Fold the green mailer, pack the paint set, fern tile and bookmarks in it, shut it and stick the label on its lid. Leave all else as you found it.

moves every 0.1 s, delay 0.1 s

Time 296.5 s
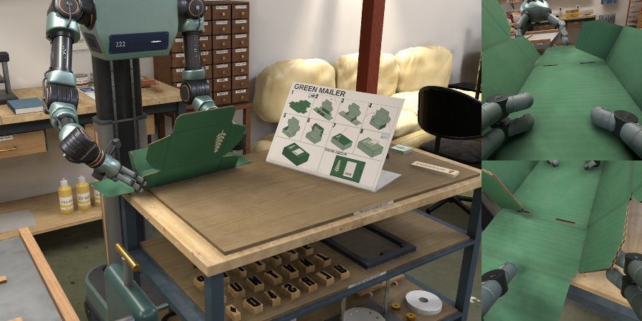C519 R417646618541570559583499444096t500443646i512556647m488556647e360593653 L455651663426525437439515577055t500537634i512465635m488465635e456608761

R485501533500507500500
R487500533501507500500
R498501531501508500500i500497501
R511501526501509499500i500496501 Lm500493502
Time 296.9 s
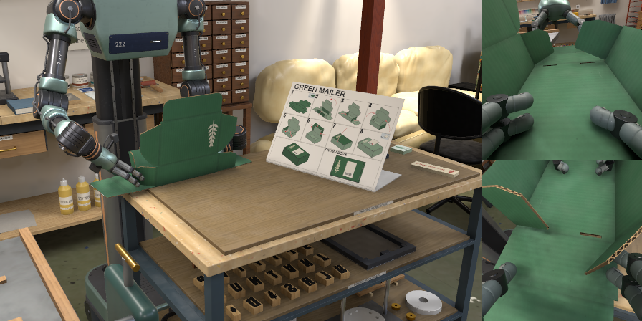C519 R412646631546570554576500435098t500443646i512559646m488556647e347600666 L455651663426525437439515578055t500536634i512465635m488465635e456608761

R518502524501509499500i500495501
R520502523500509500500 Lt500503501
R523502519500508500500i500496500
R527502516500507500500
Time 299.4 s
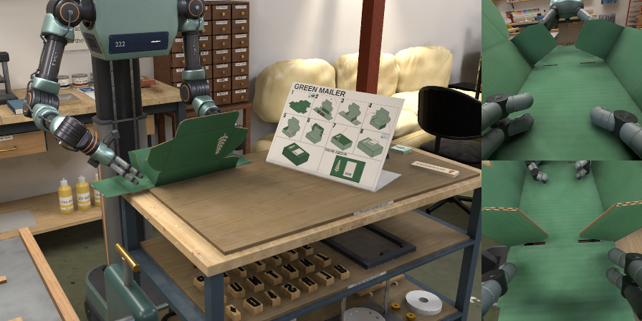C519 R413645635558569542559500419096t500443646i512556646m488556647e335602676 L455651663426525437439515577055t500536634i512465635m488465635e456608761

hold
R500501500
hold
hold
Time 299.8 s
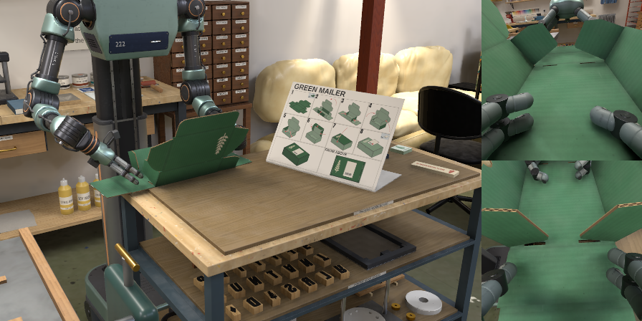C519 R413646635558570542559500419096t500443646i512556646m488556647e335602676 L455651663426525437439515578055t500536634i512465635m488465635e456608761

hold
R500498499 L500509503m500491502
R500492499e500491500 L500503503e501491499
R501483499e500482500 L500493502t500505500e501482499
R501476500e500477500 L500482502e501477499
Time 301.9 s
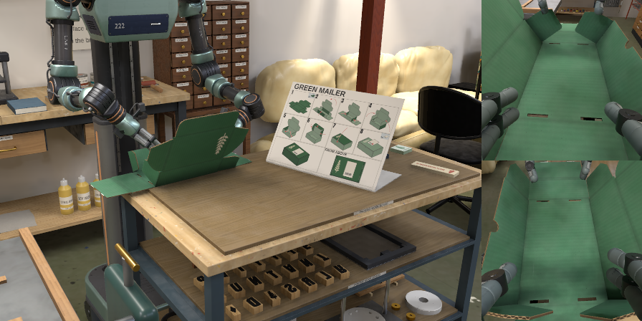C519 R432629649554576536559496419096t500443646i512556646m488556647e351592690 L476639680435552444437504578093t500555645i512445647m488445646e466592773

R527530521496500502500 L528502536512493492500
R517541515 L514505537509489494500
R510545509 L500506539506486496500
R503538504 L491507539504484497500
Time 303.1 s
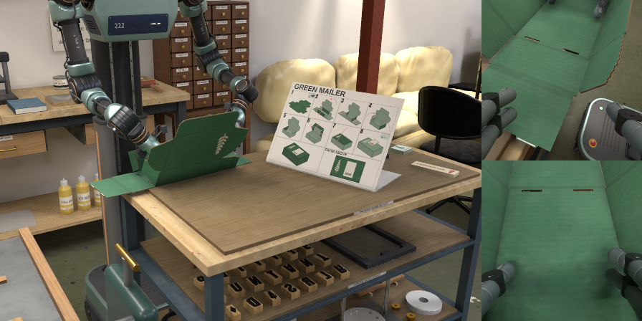C519 R444649657553578533559494419097t500441645i512556646m488555646e366592700 L483644707460569440417500556096t500557645i512444647m488444647e467583807

L500500496
Rt500504501m500501501
hold
hold
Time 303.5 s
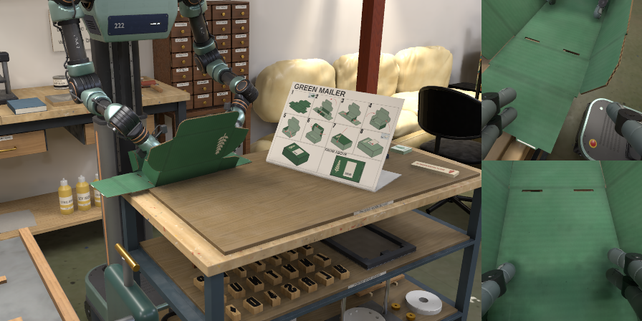C519 R444649657553578533559494419097t500441645i512556646m488555646e366592700 L483644707460569440417500556096t500557645i512444647m488444647e466583806

Rt500504501m500502501 L502505495
Rt500505501 L502510492
L495508488
L486503486501499500500
L481499485
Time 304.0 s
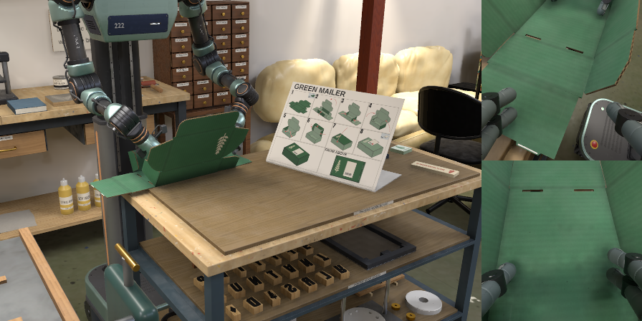C519 R443649657553578533559494419097t500442645i512556646m488556647e366592700 L483646705460569440417500556096t500557645i512444647m488444647e465585803

L483499484500500500500
Rt500505502 L494500477500503500500
L506500470500506500500
L513500467500507500500
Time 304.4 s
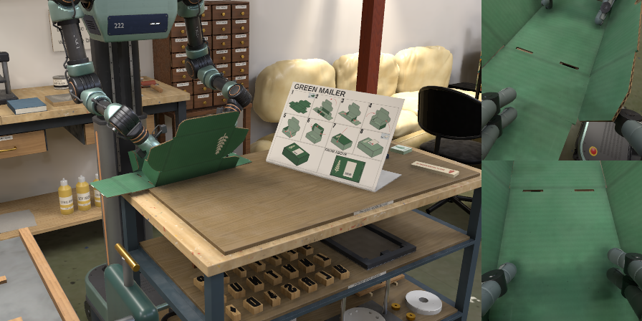C519 R443649657553578533559494419096t500443645i512556646m488557647e366592700 L477646698459569440418500557096t500557645i512444647m488444647e458589796

L513500467501507500500
L502501469501508500500
R497512500t500505501 L490502473500509500500
L483502474500510500500t500498501
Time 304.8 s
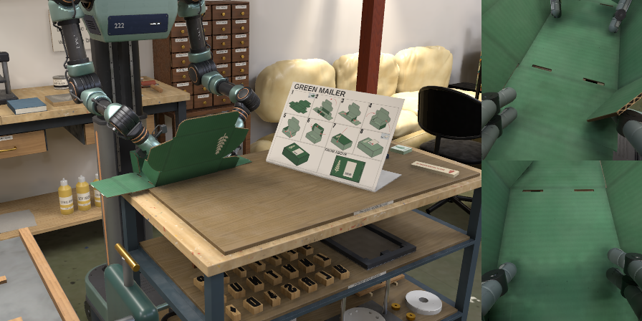C519 R443649657553578533559494420097t500442646i512556646m488556647e366592700 L481646685453569446424500565097t500558645i512444647m488444647e462592780

L481501475500509500500
L477501477500508500500
Rt500505500m500501500 L473502481500507500500
L471503483501507500500
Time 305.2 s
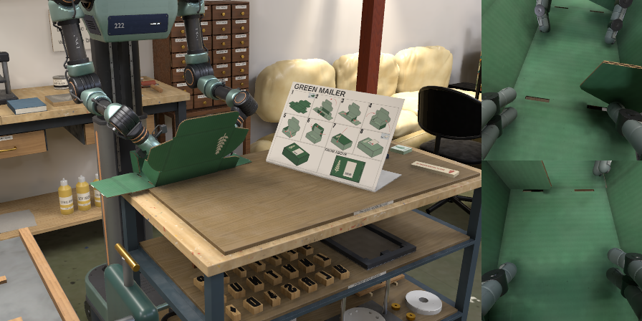C519 R443649657553578533559494420096t500442646i512556646m488556647e366592700 L473647676446569452434500575096t500557646i512444647m488444647e459593767

L475502486501506499500
Rt500506501 L496500497500504500500
L521498510
L536497517500500500500
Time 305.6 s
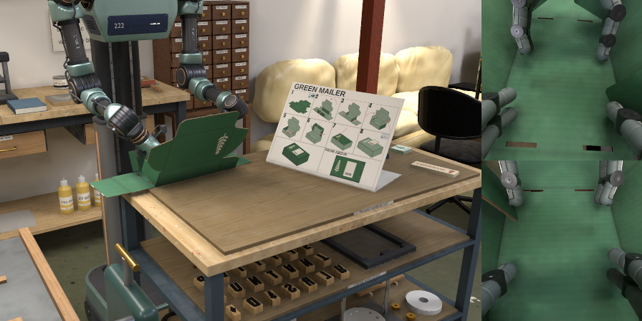C519 R443649657553578533559494419097t500443645i512556646m488556646e366592701 L464647671442569457441500580095t500556646i512444647m488444647e454592760

L536497518500501499500t500501499
L532498515502504496500
Rm500500501 L529498513505507493500
L528498512506509491500
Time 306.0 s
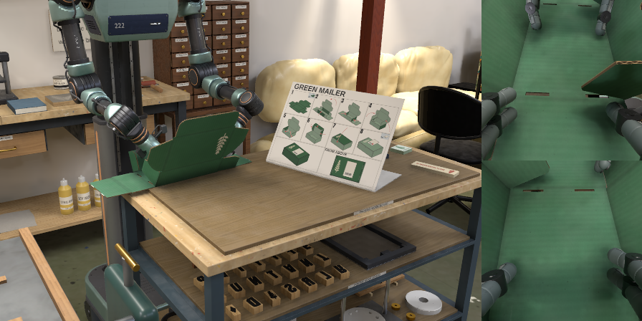C519 R443649657553578533559494420097t500443645i512556646m488557646e366592700 L478646679443571459443501582096t500557645i512444647m488444647e465592765

L527499512506509491500
L528499512505510491500
Rt500506502 L527500511505510492500
L525500499503510494500
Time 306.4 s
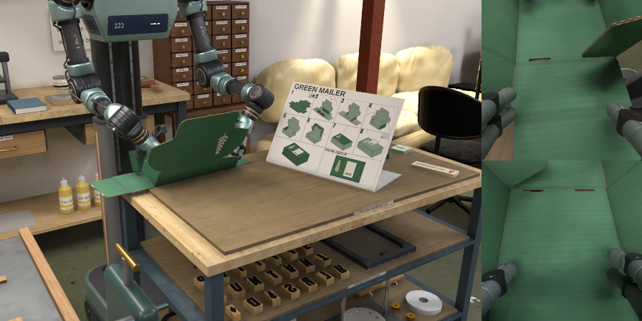C519 R443649657553578533559494419097t500443645i512556646m488556647e366592701 L490646685448581472454501589096t500557645i512444647m488444647e472590763

L522500486502509497500
L520500479501509499500
Rm500499500 L519500480500509500500
L512500487500506500500
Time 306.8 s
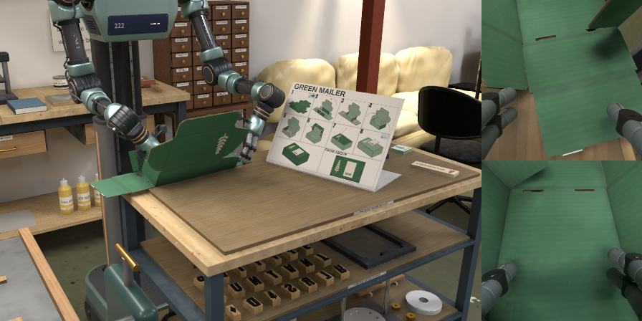C519 R443649657553578533559494420096t500443646i512556646m488556647e366592700 L500646683449584482467500594096t500557645i512444647m488444647e480586753

hold
Rt500507501m500500501
hold
hold
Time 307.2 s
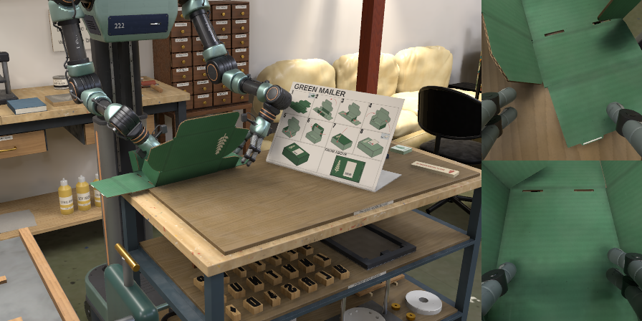C519 R443649657553578533559494420097t500442646i512556646m488556646e366592700 L503646680448584485472500596096t500557645i512444647m488444647e483583748

Rt500507500 L500500498
L496500495500500502500
L490500490498500506500
Rt500507501 L484501487497500510500
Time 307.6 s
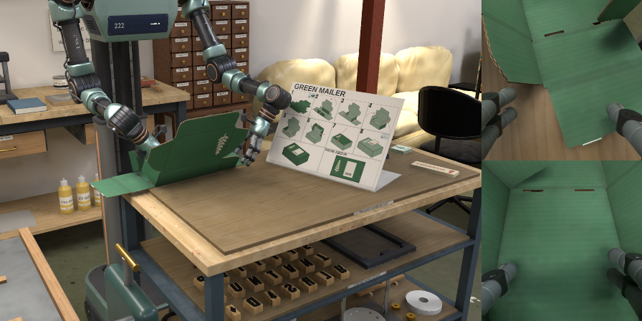C519 R443649657553578533559494420096t500443645i512556646m488556646e366592701 L502646679447583484472500596096t500557645i512444647m488444647e483583748

L482502486497500511500
L480501494498498509500
L476501509499496505500
L472501521499494502500
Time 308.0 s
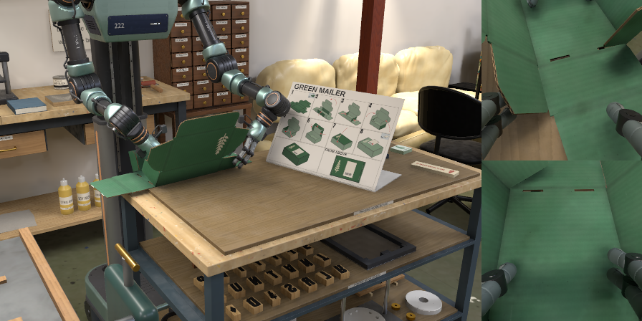C519 R443649657553578533559494419097t500442645i512556646m488556646e366592701 L495646675436575481471500596096t500557645i512444647m488444647e483582745

Rt500508501 L470500526499493502500
L470500519499492502500
Rm500499501 L471501505500491503500i500504501
Rt500508502 L472502493499491503500
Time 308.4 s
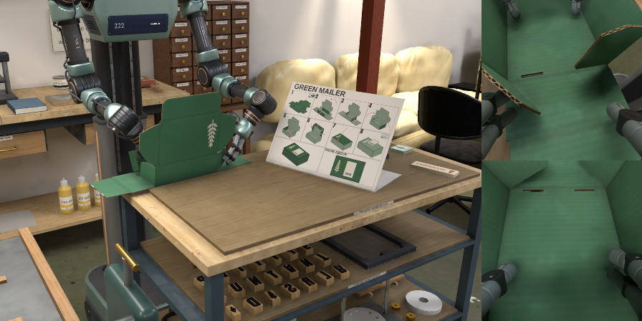C519 R443649657553578533559494419096t500443645i512556646m488557647e366592701 L483646684437573473461501592098t500557645i512441646m488444647e472590760

L473503489499491503500i500505501
Rm500498501 L473503486499491503500
L475502481499492502500
L476502477500493500500
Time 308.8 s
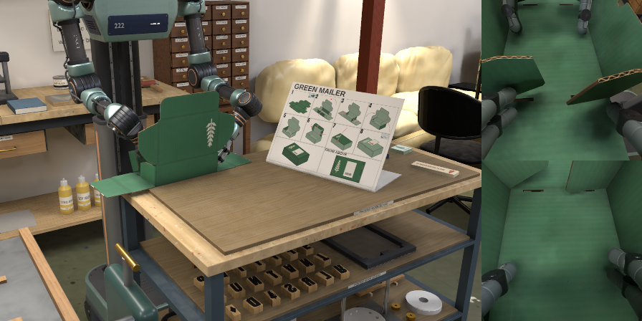C519 R443649657553578533559494420096t500443646i512556646m488557647e366592700 L472647680438570464449500586095t500557645i512445647m488444647e462592764

Rt500507501 L476502475500493500500t500500501
L481502479500495500500
Rm500498501 L491502489i500499500
Li500498500
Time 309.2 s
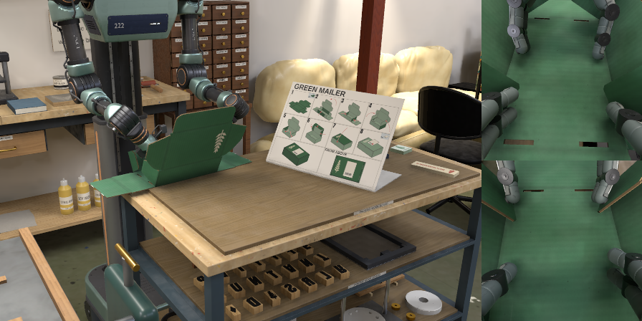C519 R443649657553578533559494420096t500443646i512556646m488557647e366592700 L463647672442569458441500581094t500557646i512446647m488444647e453592760

hold
Rm500497500
hold
hold
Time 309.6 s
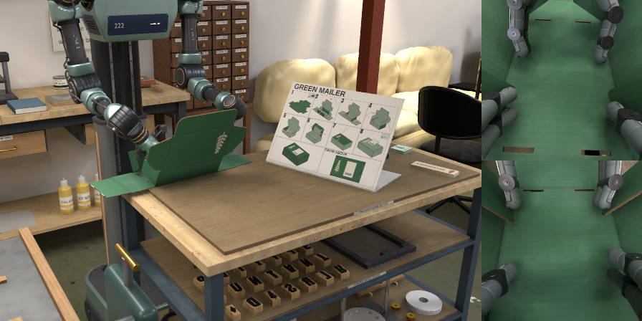C519 R443649657553578533559494420096t500443646i512556646m488557647e366592700 L462648671442569457441500581095t500557646i512445647m488445647e452592759

Rm500497501 Lt500501499
Lm500499499
hold
L509499505
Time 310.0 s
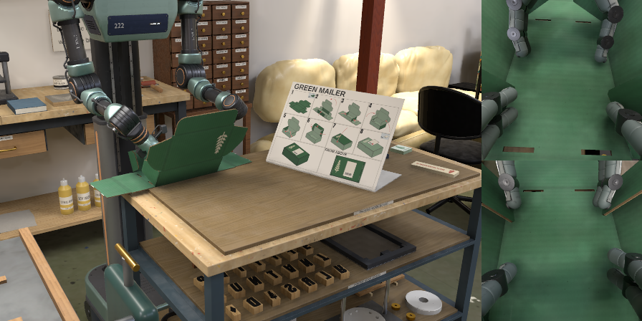C519 R443649657553578534559494420096t500443646i512556646m488557646e366592700 L462648671442569457441500581095t500557645i512445647m488445647e452592760

L525497516501499499500i500498499
L537496526502499498500
L542495529502500497500t500501500
Rm500496502 L532496522m500500501
